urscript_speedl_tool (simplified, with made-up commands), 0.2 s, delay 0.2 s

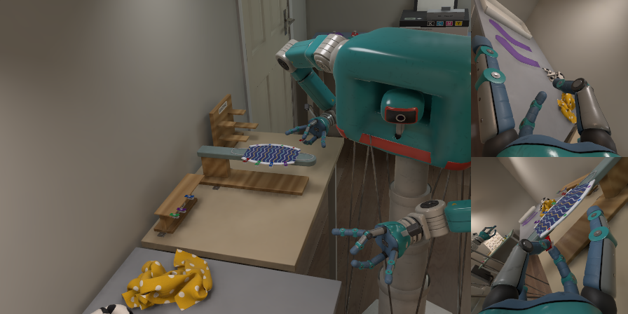R 167 856 1670, -66 9 -75, 0 99 12, 0, tips 0 -7 122, 75 0 122, 0 6 121, -81 0 120. L 188 743 870, -91 9 -41, -9 -100 -3, 18, tips 0 16 123, 95 0 110, 0 -16 123, -96 0 109. Base. Camera 988, -5 48 88, 99 10 0

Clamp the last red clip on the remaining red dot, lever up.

right: speedl(in_tool([0.002, 0.003, 0.026, 0.00, 0.00, 0.00]), a=5)
right: rq_move(255)
right: set_thumb([0.000, 0.000, 0.000])
right: set_index([0.000, 0.000, 0.000])
right: set_middle([0.000, 0.000, 0.000])
right: set_ring([0.000, 0.000, 0.000])
left: speedl(in_tool([0.000, 0.000, 0.000, 0.00, 0.00, 0.00]), a=5)
left: rq_move(218)
left: set_thumb([0.000, 0.000, 0.000])
left: set_index([0.000, 0.000, 0.000])
left: set_middle([0.000, 0.000, 0.000])
left: set_ring([0.000, 0.000, 0.000])
set_base([0.000, 0.000, 0.00])
